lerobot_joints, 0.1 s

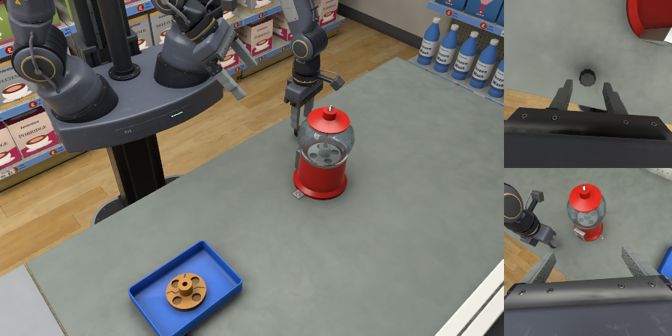R joints -69 29 -23 110 -9 19 8, 396 143 1074, 45 46 -77, 71 -70 0, 110. L joints -3 29 -32 119 -7 28 0, 361 341 860, -1 0 -100, 32 -95 0, 50. Torso joints 528. Base. Camera 1087 -282 1590, -61 39 -70, 54 84 0
{"right_j1.pos": -68.8, "right_j2.pos": 28.7, "right_j3.pos": -23.3, "right_j4.pos": 109.6, "right_j5.pos": -9.0, "right_j6.pos": 18.7, "right_j7.pos": 8.0, "right_grip.pos": 100, "left_j1.pos": -3.2, "left_j2.pos": 28.8, "left_j3.pos": -32.1, "left_j4.pos": 119.0, "left_j5.pos": -7.4, "left_j6.pos": 28.0, "left_j7.pos": 0.5, "left_grip.pos": 45, "t1.pos": 527.7, "forward.pos": 0.0, "left.pos": 0.0, "turn_left.pos": 0.0}

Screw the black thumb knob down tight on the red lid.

{"right_j1.pos": -68.8, "right_j2.pos": 28.7, "right_j3.pos": -23.3, "right_j4.pos": 109.6, "right_j5.pos": -9.0, "right_j6.pos": 18.7, "right_j7.pos": 8.0, "right_grip.pos": 100, "left_j1.pos": -2.2, "left_j2.pos": 29.9, "left_j3.pos": -31.5, "left_j4.pos": 119.1, "left_j5.pos": -6.9, "left_j6.pos": 26.5, "left_j7.pos": 0.1, "left_grip.pos": 45, "t1.pos": 527.7, "forward.pos": 0.0, "left.pos": -0.2, "turn_left.pos": 0.0}
